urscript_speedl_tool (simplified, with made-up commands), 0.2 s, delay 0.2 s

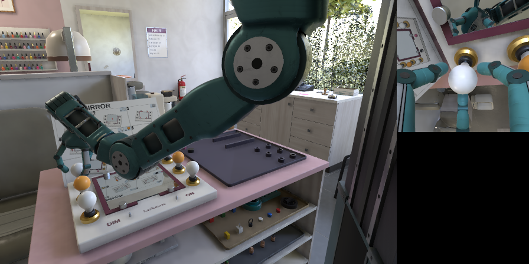R -404 336 673, -25 97 5, -21 -1 -98, 52, tips 0 -34 152, 29 17 152, -30 17 152. Base. Camera 427, -1 30 95, 100 2 0

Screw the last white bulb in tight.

speedl(in_tool([-0.004, 0.000, -0.002, -0.44, 0.02, -1.63]), a=5)
rq_move(165)
set_thumb([0.000, 0.000, 0.000])
set_index([0.000, 0.000, 0.000])
set_middle([0.000, 0.000, 0.000])
set_base([0.000, 0.000, 0.00])
